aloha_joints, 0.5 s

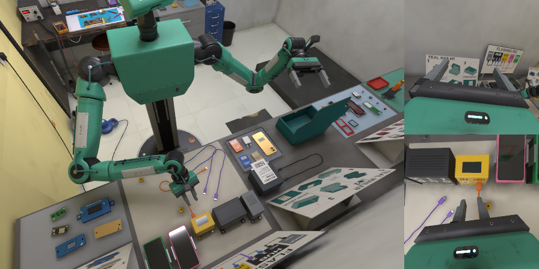R joints 53 23 -68 106 33 -85 54, 609 -17 914, 50 14 -85, 28 -96 1, 27. L joints 3 46 53 128 -102 73 -1, 464 520 1275, 97 -21 -13, -20 -98 7, 110. Torso joints 676. Base. Camera 892 -94 1816, -53 22 -82, 35 94 2
[0.059, 0.799, 0.929, 2.242, -1.779, 1.273, -0.012, 1.00, 0.932, 0.401, -1.189, 1.845, 0.568, -1.481, 0.941, 0.24, 0.676, 0.000, 0.000, 0.000]

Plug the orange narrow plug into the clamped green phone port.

[0.059, 0.800, 0.929, 2.241, -1.780, 1.273, -0.012, 1.00, 0.945, 0.454, -1.216, 1.921, 0.733, -1.357, 0.639, 0.24, 0.676, 0.000, 0.000, 0.000]
